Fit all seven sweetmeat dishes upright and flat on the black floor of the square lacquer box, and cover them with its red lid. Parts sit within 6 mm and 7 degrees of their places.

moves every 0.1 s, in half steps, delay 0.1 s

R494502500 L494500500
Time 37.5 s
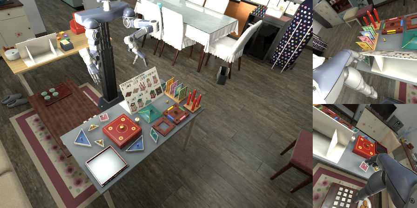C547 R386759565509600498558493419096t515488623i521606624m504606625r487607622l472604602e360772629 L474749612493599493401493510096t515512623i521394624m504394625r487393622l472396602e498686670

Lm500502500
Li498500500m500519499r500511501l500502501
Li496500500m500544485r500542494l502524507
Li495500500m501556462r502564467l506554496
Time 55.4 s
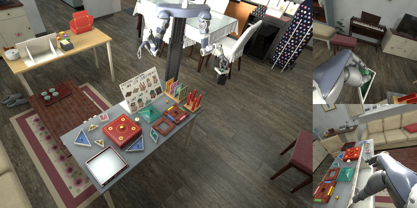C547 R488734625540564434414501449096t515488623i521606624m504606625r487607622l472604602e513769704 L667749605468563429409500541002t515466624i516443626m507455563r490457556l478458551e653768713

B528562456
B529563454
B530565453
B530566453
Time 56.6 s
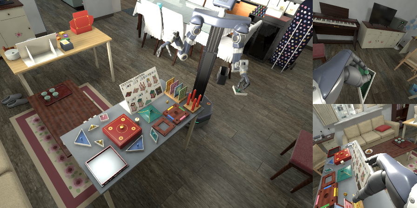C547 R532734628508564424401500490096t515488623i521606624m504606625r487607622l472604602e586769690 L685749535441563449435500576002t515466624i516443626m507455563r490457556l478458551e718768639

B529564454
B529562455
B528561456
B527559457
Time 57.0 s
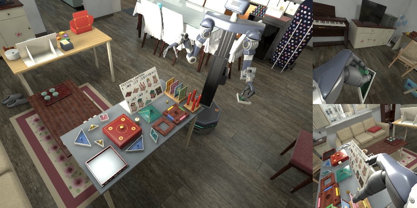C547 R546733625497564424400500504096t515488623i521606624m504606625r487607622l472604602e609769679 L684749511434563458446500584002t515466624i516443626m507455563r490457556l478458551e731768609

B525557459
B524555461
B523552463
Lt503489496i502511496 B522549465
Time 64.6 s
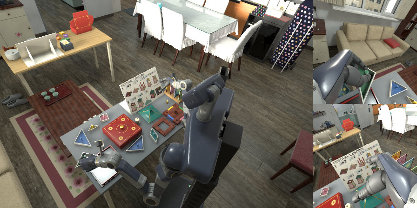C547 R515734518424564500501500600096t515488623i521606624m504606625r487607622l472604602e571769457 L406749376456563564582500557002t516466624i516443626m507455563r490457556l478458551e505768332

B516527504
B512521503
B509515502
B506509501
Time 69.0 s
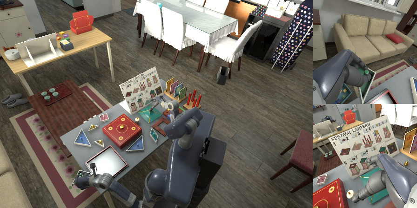C547 R499775508423564499499501600096t515488623i521606624m504606625r487607622l472604602e556811448 L395793371460563566585500552002t516466624i517443626m507455563r490457556l478458551e493810323

R502500500 L542520576498524500500
L544514580498526498500
L544508580500526498500
L544504582500524500500
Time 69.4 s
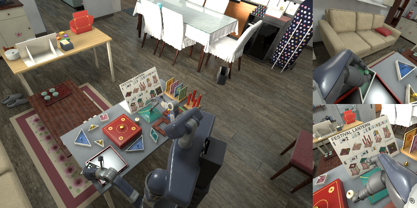C547 R500775508423564499499501600096t515488623i521606624m504606625r487607622l472604602e556811448 L405797388473565571593500536002t516466624i517443626m507455563r490457556l478458551e496811325

L546502582498524500500e480496501
L546504582498524500500e474494499
L542512578498524498500
L542522578500524498500
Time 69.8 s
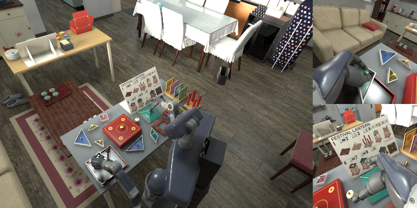C547 R500775508423564499499501600096t515488623i521606624m504606625r487607622l472604602e556811448 L415798407486566574598500519002t516466624i517443626m507455563r490457556l478458551e493811326

L540530576500524500500
L535532564500522500500
L528528549500516500500
L519522529500510500500
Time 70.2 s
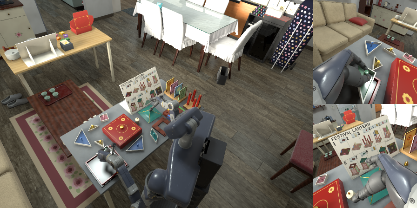C547 R500775508423564499499501600096t515488623i521606624m504606625r487607622l472604602e556811448 L422804421498566575600499504002t516466624i517443626m507455563r490457556l478458551e490810328

L509514510
L504506500500502500500
hold
hold
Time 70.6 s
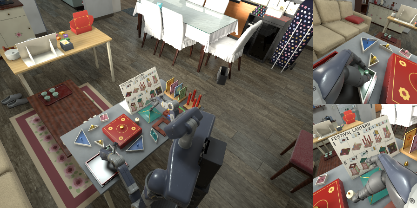C547 R500775508423564499499501600096t515488623i521606624m504606625r487607622l472604602e556811448 L425808425502566575600499499002t516466624i517443626m507455563r490457556l478458551e491810328

L500498498
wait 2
L500498496
L500496494
L500496494
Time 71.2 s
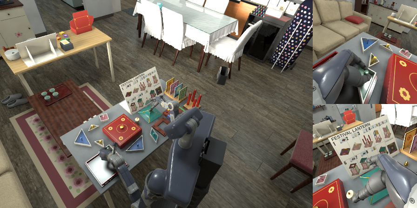C547 R500775508423564499499501600096t515488623i521606624m504606625r487607622l472604602e556811448 L425807425502566575600499499002t516466624i517443626m507455563r490457556l478458551e491810328

hold
L500498496
hold
hold
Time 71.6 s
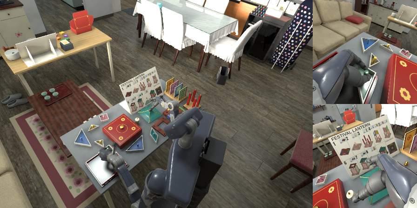C547 R500775508423564499499501600096t515488623i521606624m504606625r487607622l472604602e556811448 L424807424502566575600499499002t516466624i517443626m507455563r490457556l478458551e491810328

L502502500
L504506504500502498500
L504508504
L502506502
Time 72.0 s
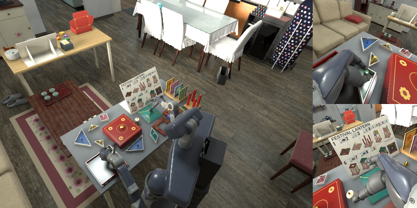C547 R500775508423564499499501600096t515488623i521606624m504606625r487607622l472604602e556811448 L425808425503566575600498498002t516466624i517443626m507455563r490457556l478458551e491810328

L502508500
L502510498
L502512498
L502514498
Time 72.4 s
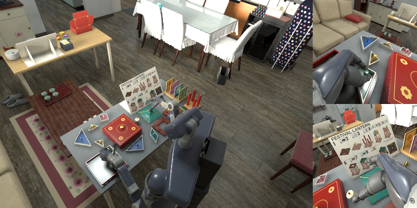C547 R500775508423564499499501600096t515488623i521606624m504606625r487607622l472604602e556811448 L425810425503566575600498498002t516466624i517443626m507455563r490457556l478458551e492811328

L500512500
L498510502
L500508502
L500504500
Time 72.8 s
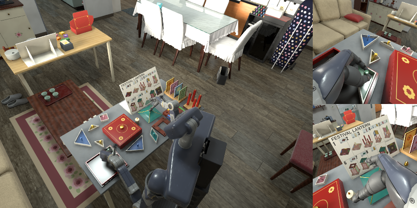C547 R500775508423564499499501600096t515488623i521606624m504606625r487607622l472604602e556811448 L425813426503566575600498498002t516466624i517443626m507455563r490457556l478458551e493811328

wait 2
Lt502492498i501508497
Lt500498499i500502499
Lt500501500i500499500
Lt500502500i500498500
L502500498t500503500i500497500
Lt500504500i499495500m500500501
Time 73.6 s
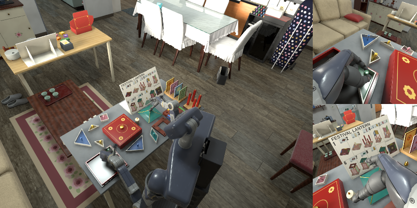C547 R500775508423564499499501600096t515488623i521606624m504606625r487607622l472604602e556811448 L425814426503566575600498498005t516468625i517441626m507455563r490457556l478458551e493811328

Lt500505500i499492500m500499503r500500503l500500503
Lt500503500i499494500m500502506r500501504l501502505
Lt499501500m500504506r500504505l500501503
Lm500502506r500502506l501502505
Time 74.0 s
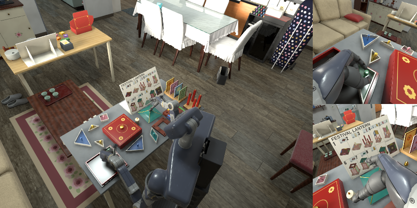C547 R500775508423564499499501600096t515488623i521606624m504606625r487607622l472604602e556811448 L425814426503566575600498498013t516473625i516434626m507455567r490458559l478459555e493811328

Lm500500505r500500504
Lr500499503
Lr500500502l500500502
Lm500500501
hold
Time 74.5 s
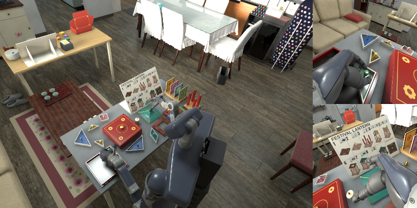C547 R500775508423564499499501600096t515488623i521606624m504606625r487607622l472604602e556811448 L425814426503566575600498498013t515473625i516433626m507457573r490459565l478461559e493811328

L500496498r500500501
L498488500502498500500
L490476503502496500500
L469468510502492500500e448482505
L447466519502486500500
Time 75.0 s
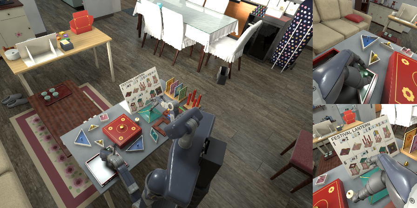C547 R500775508423564499499501600096t515488623i521606624m504606625r487607622l472604602e556811448 L424811427502566575600498499013t515473625i516433626m507457574r490460566l478461560e491810329

L426474530504482502500
L414484536506478502500
L410490538506476502500
L408496537506476502500e442462547
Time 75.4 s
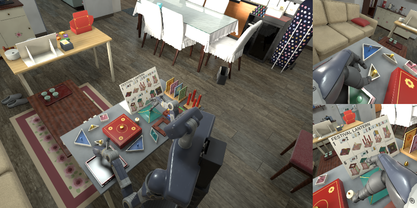C547 R499775508424564499499501600096t515488623i521606624m504606625r487607622l472604602e556811448 L408806433492564577599498512013t515473625i516433626m507457574r490459566l478461560e476804334

L406498537506474502500e445458553
L406500537506474502500e453454560
L408502537506476504500e461448568
L410508536504476504500e466444572
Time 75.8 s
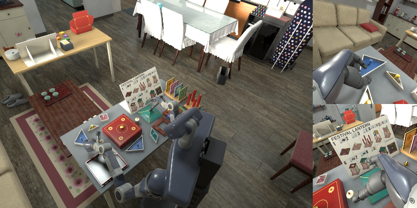C547 R499775508424564499499501600096t515488623i521606624m504606625r487607622l472604602e556811448 L387805442477560576595499530013t515473625i516433626m507457574r490459566l478461560e464795346

L422516532504478504500e474444571
L441520523504482502500
L465518512502490502500
L486514503500496502500
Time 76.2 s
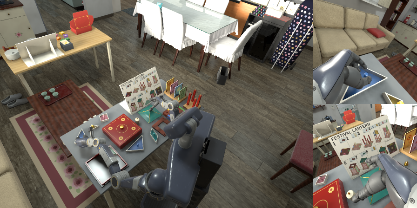C547 R499775509424564499499501600096t515488623i521606624m504606625r487607622l472604602e556811448 L369808449464557574590499544013t515473625i516433626m507457574r490459566l478461560e458783360

L496508496
L500504496500498500500
hold
hold
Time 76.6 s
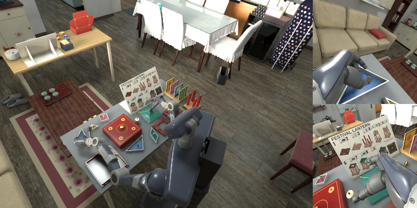C547 R500775508423564499499501600096t515488623i521606624m504606625r487607622l472604602e556811448 L366810450462557573589500546013t515473625i516433626m507457574r490459566l478461560e458781363

L502506498
L504512498
L504518498
L504522498t500495500i500505500
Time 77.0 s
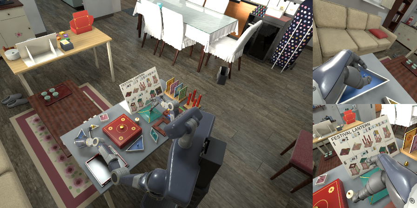C547 R500775509423564499499501600096t515488623i521606624m504606625r487607622l472604602e556811448 L367812450462557573589500546013t515473625i516433626m507457574r490459566l478461560e458781363

L502518498i500506500
L502512498t500495500i500506500
Lt500495500i500506500
Lt500500499i501506500
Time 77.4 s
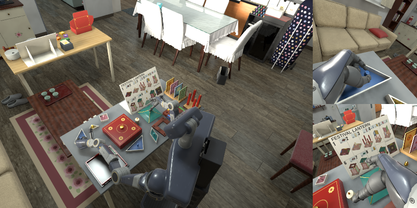C547 R500775509423564499499501600096t515488623i521606624m504606625r487607622l472604602e556811448 L367816451462557573589500546006t515469625i516438626m507457574r490459566l478461560e459782364

Lt500501500i501506500
Lt500495498i501505498
Lt500487497i501509496m500500498r500500498l501500498
Lt501481494i502513494m500500497r500500497
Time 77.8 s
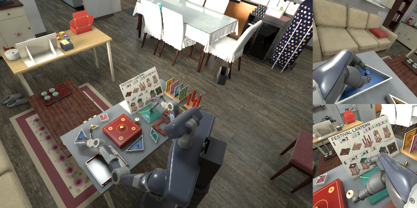C547 R500775509423564499499501600096t515488623i521606624m504606625r487607622l472604602e556811448 L367816450462557573589500546004t515469625i516443626m507457574r490459566l478461560e459782364

Lt502482494i503515494l501500497
Lm500500497r500500497
Lt502484495m500500497r500500497l501500497
Lm500500497
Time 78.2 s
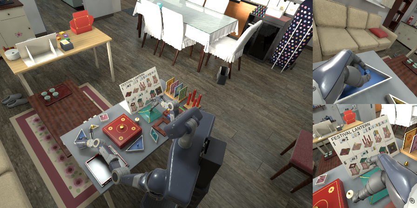C547 R500775509423564499499501600096t515488623i521606624m504606625r487607622l472604602e556811448 L367816451462557573589500546001t515466624i517442626m507457571r490460563l479461557e459782364

Lm500500497r500500497l500500498
Lm500500497l500500498
hold
Li501516494m500500497r500499497l500499498
L502494496
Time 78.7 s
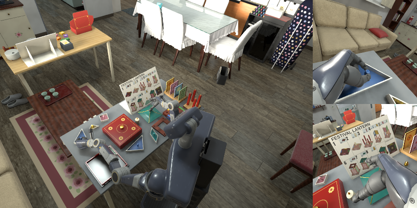C547 R500775509423564499499501600096t515488623i521606624m504606625r487607622l472604602e556811448 L367816451462557573589500546001t516466624i517442626m507457566r490460559l479460553e459782364

L502486494500502500500
L509476488500506500500m500499498r500499499l500499499
L519464479500512500500
L530456467500520500500
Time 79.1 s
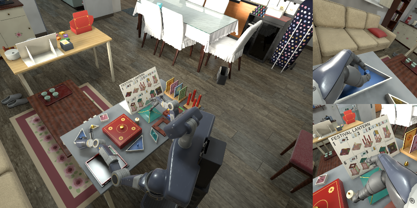C547 R499775509423564499499501600096t515488623i521606624m504606625r487607622l472604602e556811448 L368813449465557574590500543002t515466624i516442626m507456563r490459557l478459552e459783362

L540452456500530500500t503485495m500499500r499499499l500499499e500536420
L547450450500536500500e500530412
L551450448500538500500e500520416
L551452450502538500500e500510420
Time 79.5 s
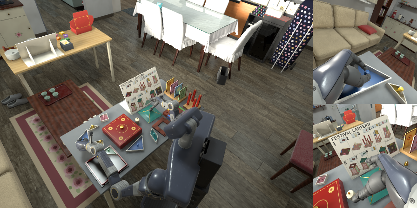C547 R500775508423564499499501600096t515488623i521606624m504606625r487607622l472604602e556811448 L378803440481558580597500523002t515466624i516442626m507455563r490458556l478458551e460791346

L553458449502538500500e502506424
L555470447500538500500e506506428
L557482445500538500500e511506430
L559492443500538500500e517506435
